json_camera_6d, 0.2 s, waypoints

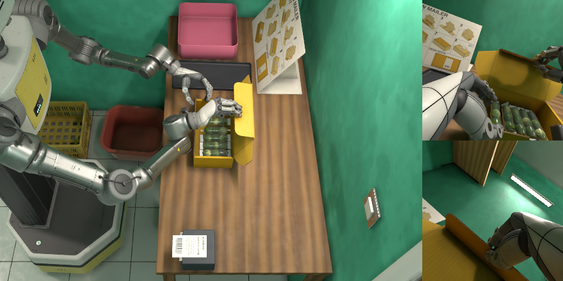R 94 -108 1710, 94 11 32, 32 -63 -70, 0, tips 17 44 134, 25 59 136, 6 57 134, -12 53 131. L -45 -157 1858, 25 96 12, -95 26 -18, 45, tips 14 -20 134, 25 -82 135, 7 -81 135, -11 -82 132. Base. Camera 2418, 4 -52 -85
{"right": {"position": [0.094, -0.108, 1.710], "rotation": [-0.128, -0.765, 0.631, 0.318, -0.635, -0.704], "gripper": 0.000, "thumb": [0.017, 0.044, 0.134], "index": [0.025, 0.059, 0.136], "middle": [0.006, 0.057, 0.134], "ring": [-0.012, 0.053, 0.131]}, "left": {"position": [-0.045, -0.157, 1.858], "rotation": [0.202, 0.068, -0.977, -0.948, 0.264, -0.178], "gripper": 0.045, "thumb": [0.014, -0.020, 0.134], "index": [0.025, -0.082, 0.135], "middle": [0.007, -0.081, 0.135], "ring": [-0.011, -0.082, 0.132]}, "base": [0.000, 0.000, 0.000]}

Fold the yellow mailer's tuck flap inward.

{"right": {"position": [0.101, -0.103, 1.717], "rotation": [-0.127, -0.763, 0.634, 0.311, -0.638, -0.705], "gripper": 0.000, "thumb": [0.021, 0.063, 0.126], "index": [0.021, 0.043, 0.130], "middle": [0.006, 0.053, 0.132], "ring": [-0.012, 0.051, 0.130]}, "left": {"position": [-0.046, -0.155, 1.863], "rotation": [0.219, 0.064, -0.974, -0.947, 0.256, -0.196], "gripper": 0.045, "thumb": [0.014, -0.020, 0.134], "index": [0.025, -0.082, 0.135], "middle": [0.007, -0.082, 0.135], "ring": [-0.014, -0.083, 0.132]}, "base": [0.000, 0.000, 0.000]}
